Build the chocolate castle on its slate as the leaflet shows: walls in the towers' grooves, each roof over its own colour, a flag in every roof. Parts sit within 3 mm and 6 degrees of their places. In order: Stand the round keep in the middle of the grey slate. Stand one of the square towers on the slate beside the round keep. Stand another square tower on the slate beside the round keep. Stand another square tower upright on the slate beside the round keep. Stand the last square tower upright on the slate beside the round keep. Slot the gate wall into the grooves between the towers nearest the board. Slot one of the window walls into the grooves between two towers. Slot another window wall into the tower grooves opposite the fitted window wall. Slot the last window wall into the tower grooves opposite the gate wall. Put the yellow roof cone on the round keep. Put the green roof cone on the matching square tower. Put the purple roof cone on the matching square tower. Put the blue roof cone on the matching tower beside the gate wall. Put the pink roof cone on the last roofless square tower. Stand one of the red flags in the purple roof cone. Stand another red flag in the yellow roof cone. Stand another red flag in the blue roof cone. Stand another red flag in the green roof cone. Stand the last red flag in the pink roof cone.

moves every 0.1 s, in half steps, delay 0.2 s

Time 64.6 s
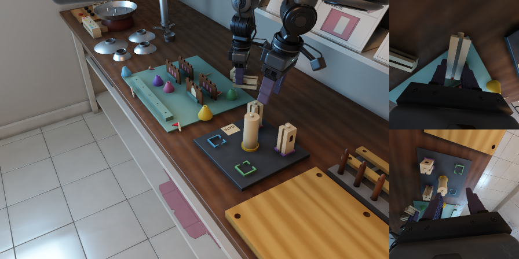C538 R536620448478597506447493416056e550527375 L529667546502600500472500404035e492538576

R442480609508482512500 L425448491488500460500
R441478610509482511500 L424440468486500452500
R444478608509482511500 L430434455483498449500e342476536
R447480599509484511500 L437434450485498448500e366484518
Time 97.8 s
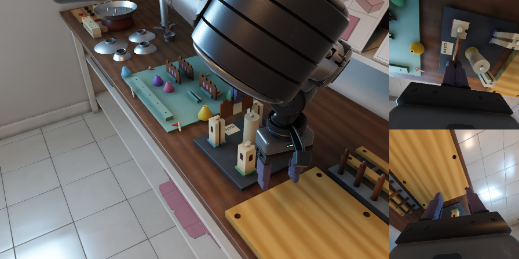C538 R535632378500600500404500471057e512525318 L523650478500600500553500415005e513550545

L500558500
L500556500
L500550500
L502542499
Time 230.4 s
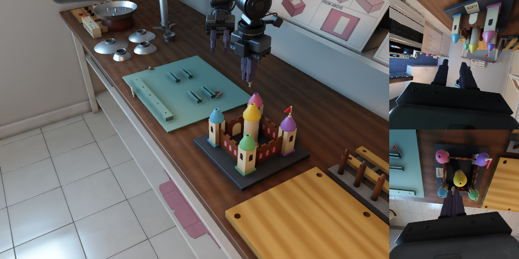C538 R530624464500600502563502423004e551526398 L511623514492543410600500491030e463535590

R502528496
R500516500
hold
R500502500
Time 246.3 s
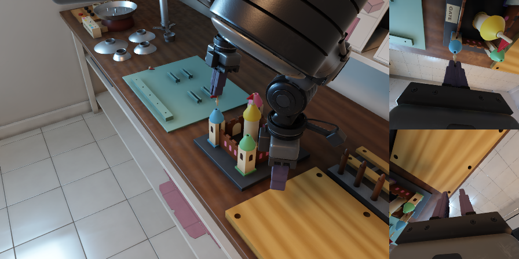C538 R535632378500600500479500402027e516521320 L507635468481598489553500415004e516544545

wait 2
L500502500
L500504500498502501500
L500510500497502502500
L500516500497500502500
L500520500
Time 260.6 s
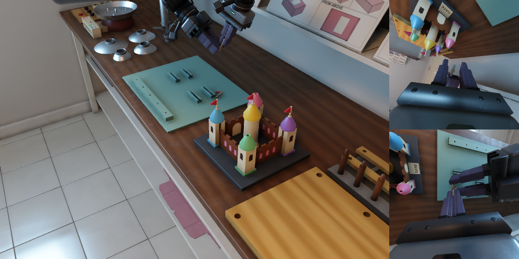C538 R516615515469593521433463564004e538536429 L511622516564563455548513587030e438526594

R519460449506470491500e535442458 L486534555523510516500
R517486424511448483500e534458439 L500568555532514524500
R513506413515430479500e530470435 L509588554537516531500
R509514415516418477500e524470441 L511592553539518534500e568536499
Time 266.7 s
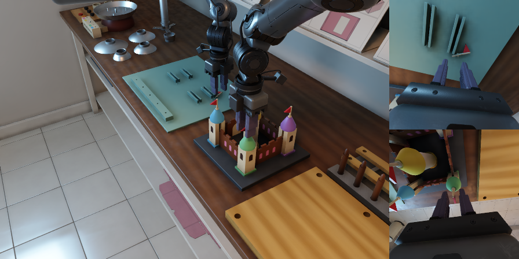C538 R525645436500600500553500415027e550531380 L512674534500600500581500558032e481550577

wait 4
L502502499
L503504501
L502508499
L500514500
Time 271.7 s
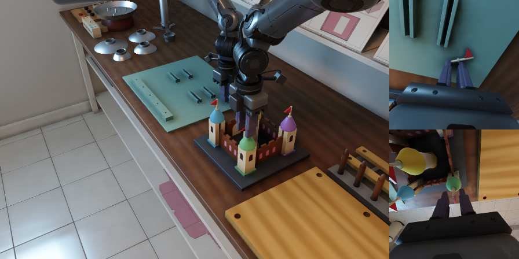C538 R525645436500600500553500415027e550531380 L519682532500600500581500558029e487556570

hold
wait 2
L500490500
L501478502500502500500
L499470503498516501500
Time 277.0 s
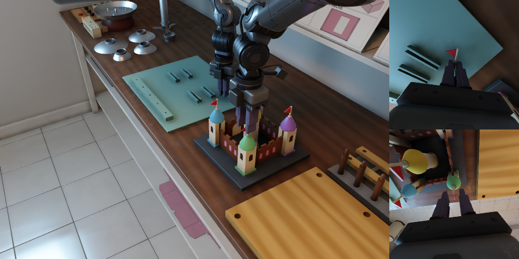C538 R525636437499600501551501414024e551526380 L515673534504600497580495440009e487545577

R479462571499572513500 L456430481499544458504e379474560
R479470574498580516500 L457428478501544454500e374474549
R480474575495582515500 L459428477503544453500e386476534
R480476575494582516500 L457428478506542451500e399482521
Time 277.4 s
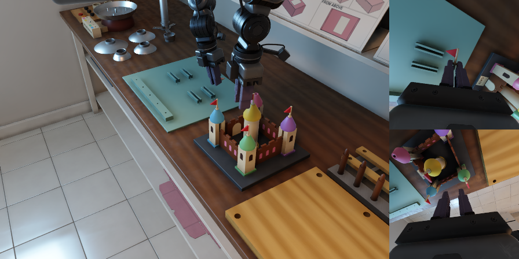C538 R522627449492600502510503401024e551526387 L507660530528596491557476422009e463538589

R481476577492582517500 L459426477509540449500e410494508
R481478574489582517500 L459426477514538448500e427502502
R481478577488582518500 L459426477518536447500e448514493
R479478578486580519500e491500556 L459426474522532445500e458524491
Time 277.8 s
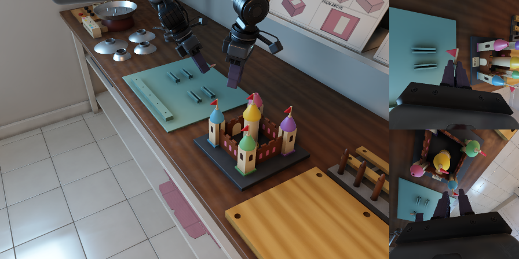C538 R517621468481598505443493418024e550530398 L497642524559579482515468407009e444536592

R480480575483580518500e493482562 L462426467524530446500
R481480574481580519500e490486559 L470428465526526448500e473540484
R481478574480578520500e486504555 L490440459523520454500e475546480
R481478574478576521500e483504554 L510458457520514461500e487552477
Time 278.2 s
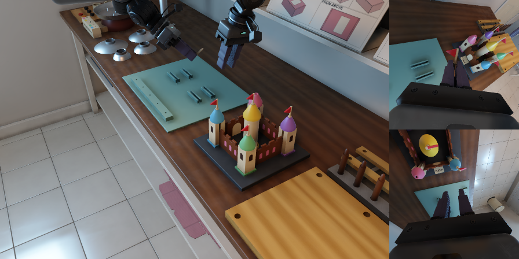C538 R512616485471595508409475467024e548529411 L489625517580555478483485403009e436541590

R480478572477572520500e481498558 L532484465514510474500
R484478568478564517500e479500552 L544506476506506487500
R486480559484548513500 L542514484
R487484549491530508500 L531514489502500499500
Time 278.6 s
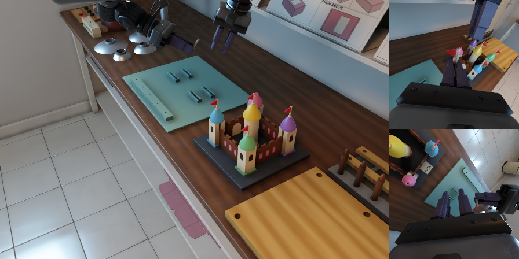C538 R509612499462592510409461517024e543530423 L493620510588541476474499403009e437550586

R490490533496514505500 L520510494
R496494519498504501500 L512506497
hold
R499498503500500500500
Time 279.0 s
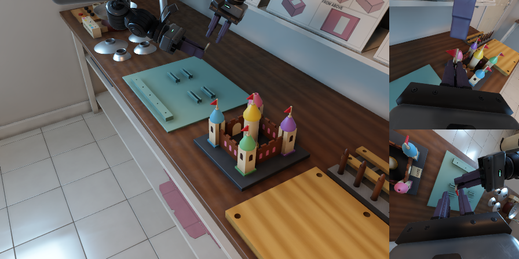C538 R506609508459591511417458538024e540530429 L500623508588540476474501403009e439553585

hold
R500500500
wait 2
R500504500502498503500
R498510501504496507500
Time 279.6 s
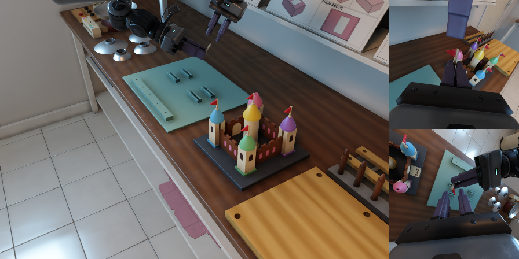C538 R506609509459591511417458538024e540530429 L500623508588540476474501403009e439553585

R494520502507494510500
R491528504510492512500
R486530504508492509500
R486530504503496505500
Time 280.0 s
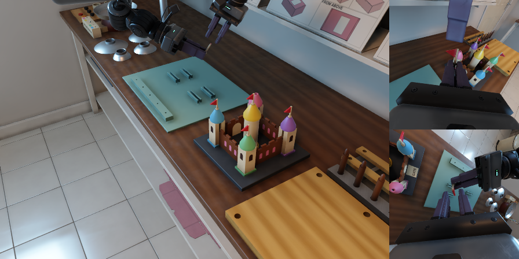C538 R505612509454588513419452533024e540534428 L500623508588540476474501403009e439553585

R489522505
R494512502
R497504499
hold
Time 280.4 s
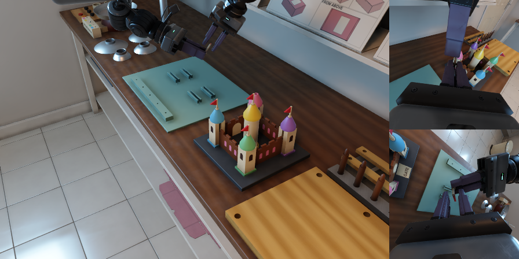C538 R503618510450585514420448529024e538537429 L500623508588540476474501403009e439553585

R500500500
R500500500500500500476
hold
hold
hold
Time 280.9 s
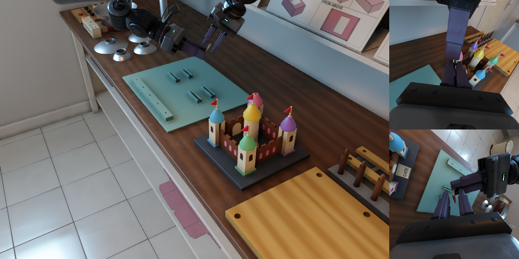C538 R503618510450585514420448529024e538537429 L500623508588540476474501403009e439553585

hold
hold
hold
hold
L500500500500500500521
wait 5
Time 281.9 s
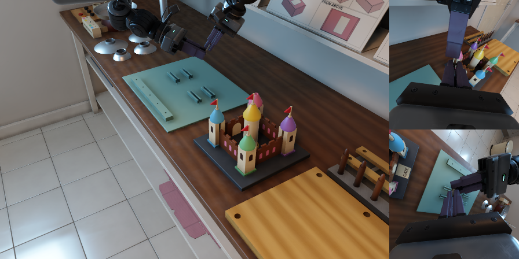C538 R503618510450585514420448529004e538537429 L500623508588540476474500403009e439553585

hold
hold
hold
hold
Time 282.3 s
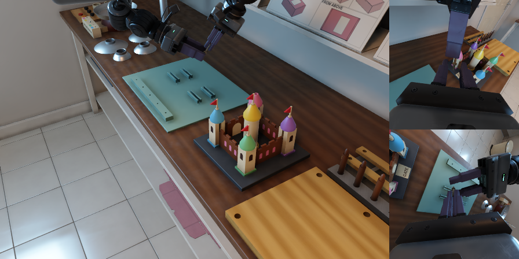C538 R503618510450585514420448529004e538537429 L500623508588540476474500403030e439553585

R504492499
R512482497
R523462492502498499500
R535450487503492498500
R542466480512472490500
R544490476523448480500e516450487
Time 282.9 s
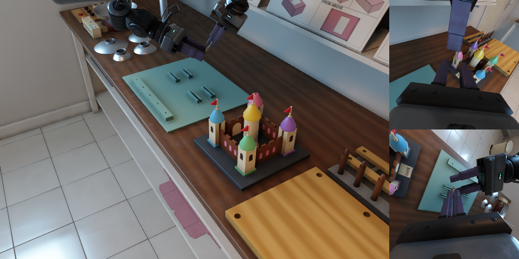C538 R507610508451586514418449526004e541533427 L500623508588540476474500403030e439553585

R540508474530434476500
R540516474529428474500
R537522473527426473500
R535524473525426472500
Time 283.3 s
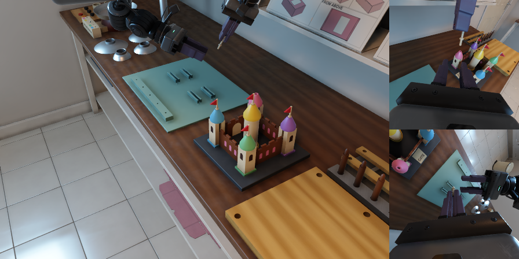C538 R516610503458590512410460484004e544523425 L500623508588540476474500403030e439553585

R535528473521424474500
R534530475518422476500
R532530476516422477500e496466512
R531532475515422476500
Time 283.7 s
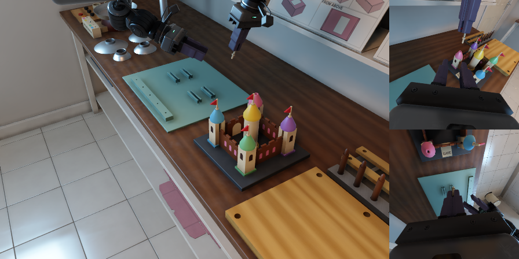C538 R524617497473596507435487425004e544517425 L500623508588540476474500403030e439553585

R531532475514422477500
R528534477509420480500e498504508
R529536479506420480500e498518504
R527538480503420479500e498526504
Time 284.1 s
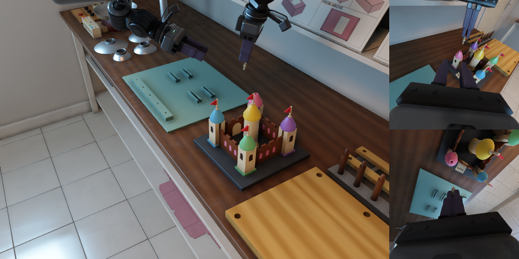C538 R531624492486599504489502401004e543513427 L500623508588540476474500403030e439553585

R524538482501426480500e498532501
R518538488499436484500e497538499
R513540491498456489500e496544498
R507538496499478496500e496542498
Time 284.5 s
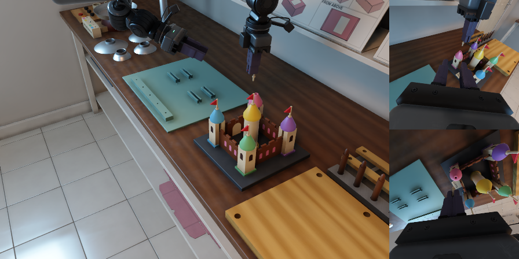C538 R536632488497600501538502408004e543520427 L500623508588540476474500403030e439554585

R503528498501492497500e497532495
R501516497e498522494
R500506500500500500500
R498502501
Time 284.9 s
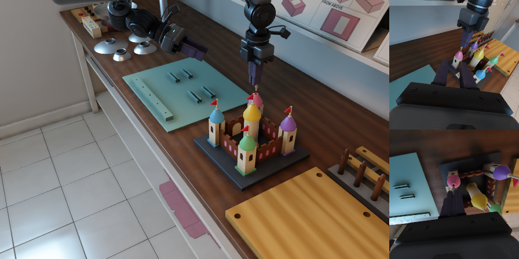C538 R537639487501600500553500415004e542527426 L500623508588540476474500403030e439553585

R498500501
hold
hold
R500500500499500503500
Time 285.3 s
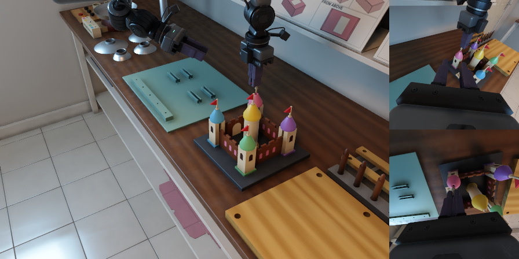C538 R537639487501600500553500415004e542528426 L500623508588540476474500403030e439553585

R501502502498500504500e498514497
R501508502498500504500e496524498
R500514500496500505500e493524500
R500518500e492518503
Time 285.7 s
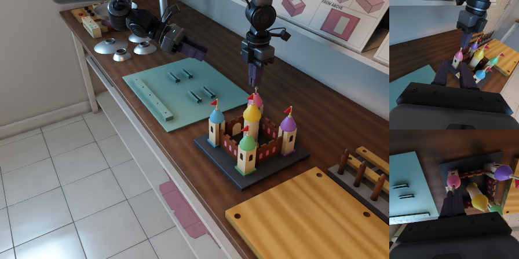C538 R537640487498600499553500415004e542530426 L500623508588540476474500403030e439553585

R500520500
R500518500
R500512500e497512499
Re499512496
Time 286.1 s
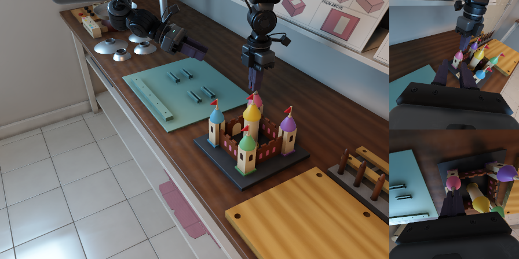C538 R538644487497600498553500415004e540534427 L500623508588540476474500403030e439553585

hold
hold
hold
hold
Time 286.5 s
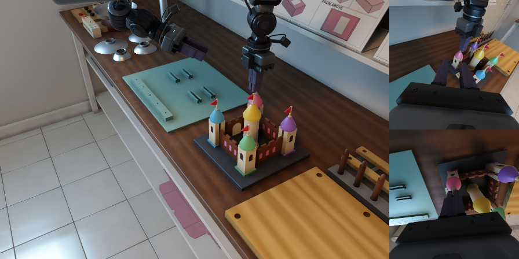C538 R538644487497600498553500415004e540535426 L500623508588540476474500403030e439553585

R499504498500500500523
hold
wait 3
R498502501
hold
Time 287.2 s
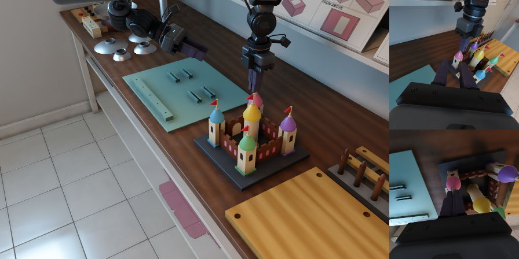C538 R537645487497600498553500415026e540536426 L500623508588540476474500403030e439553585

hold
hold
hold
R500490500 L493496507500500500540
R502478499 L485492517500500500540
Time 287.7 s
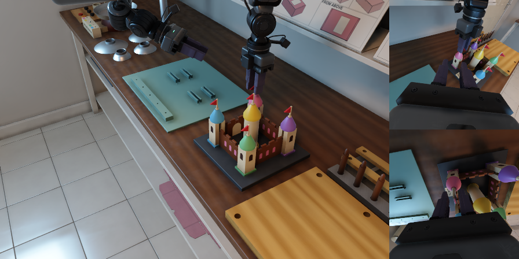C538 R537645487497600498553500415027e540536427 L500623508588540476474500403030e439553585

R503456498 L471488533500500500540
R503436491500500500540 L461484547500500500540
R505434461500500500540 L452480555500500500532
R510444427500500500540 L451478556
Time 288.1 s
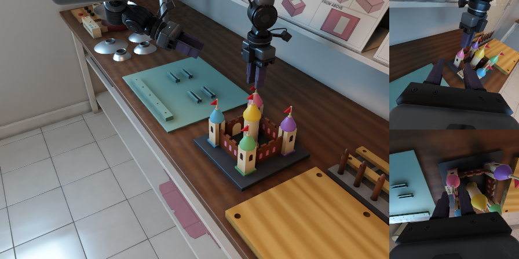C538 R538633485498600499553500415027e543530424 L493620517588541476474501403070e435546588

R512458411498500501540 L458480546
R511470414499500503540 L467486538
R507478431501500502528 L479492526
R506482446500500500500 L490496514
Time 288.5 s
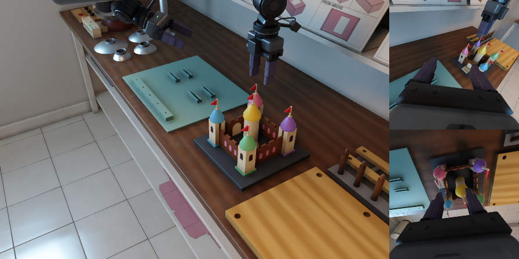C538 R540625467497600499553500415071e550522406 L484616526588541476474500403080e431534591

R504486466 L496498505
R502492482
L500500500
hold
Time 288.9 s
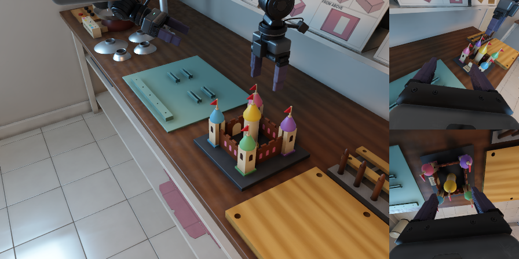C538 R541622461498600499553500415080e552520397 L483616527588540476474500403080e430533592

R500500500
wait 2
R500498493e501490494
R500494481
R500486460
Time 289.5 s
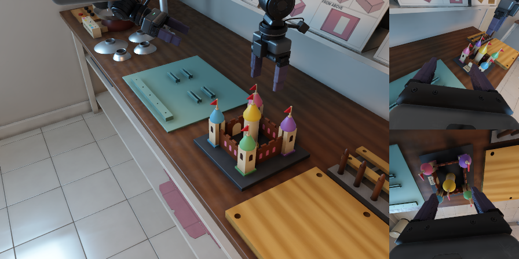C538 R541622460497600499553500415080e552519396 L483616527588540476474500403080e430533592

R498480439
R498476423
R496474417
R495474415
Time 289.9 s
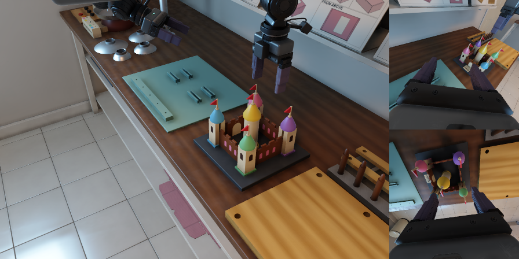C538 R541619450498600499553500415080e552515384 L483616527588540476474500403080e430533592

R496472417
R498474423
R499478432e479478430
R498486453e484480458
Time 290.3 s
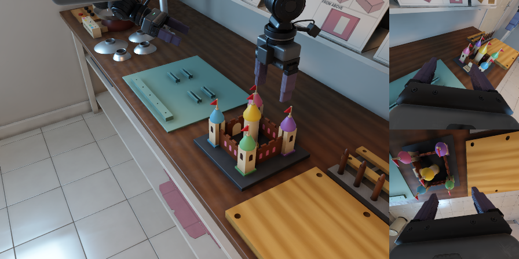C538 R540612430498600499553500415080e549511365 L483616527588540476474500403080e430533592

R498492475e491492475
R499496491e496498491
hold
hold
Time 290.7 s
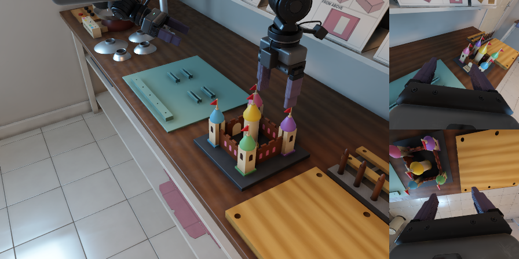C538 R540610423497600499553500415080e546508358 L483616527588540476474500403080e430533592

hold
hold
hold
hold
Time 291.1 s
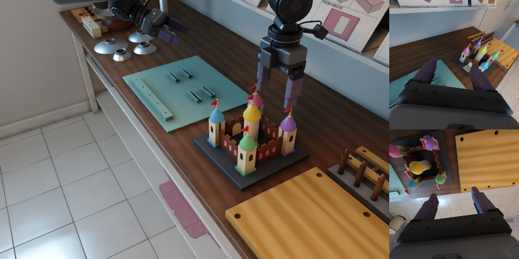C538 R540610423497600498553500415080e546508358 L483616527588540476474500403080e430533592

hold
hold
hold
hold
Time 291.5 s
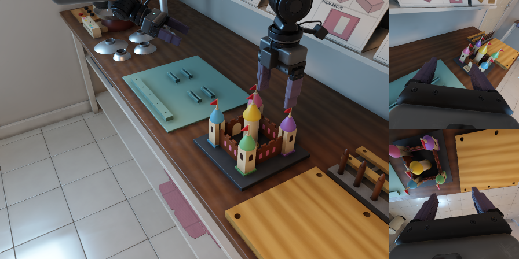C538 R540610423497600498553500415080e546508358 L483616527588540476474500403080e430533592

done
